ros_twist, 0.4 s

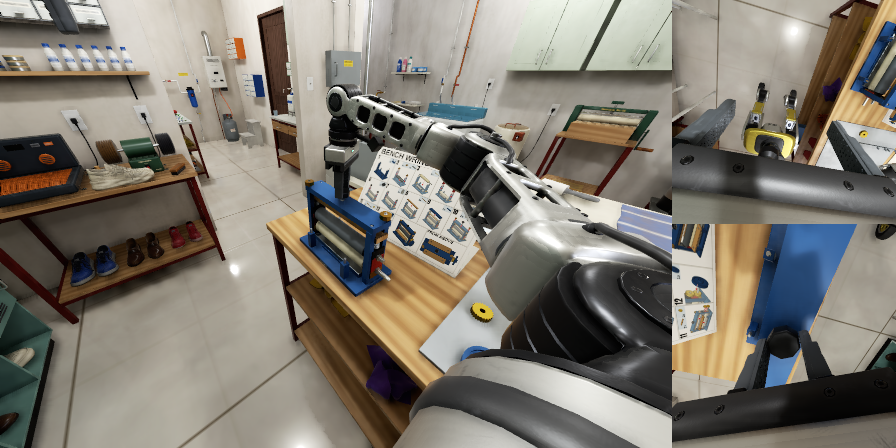R 511 -416 236, 0 1 -100, -47 88 1, 36. L 403 16 531, 0 0 -100, 0 -100 0, 110. Base. Head -40 34. Camera 108 -56 496, 63 -53 -56, -64 -77 0

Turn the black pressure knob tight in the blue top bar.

right_twist: {linear: {x: -0.002, y: 0.002, z: 0.000}, angular: {x: 0.00, y: 0.00, z: 0.01}}
right_gripper: {position: 0.048}
left_twist: {linear: {x: 0.000, y: 0.000, z: 0.000}, angular: {x: 0.00, y: 0.00, z: 0.00}}
left_gripper: {position: 0.110}
cmd_vel: {linear: {x: 0.000, y: 0.000}, angular: {z: 0.000}}
head: {pan: 0.00, tilt: 0.00}
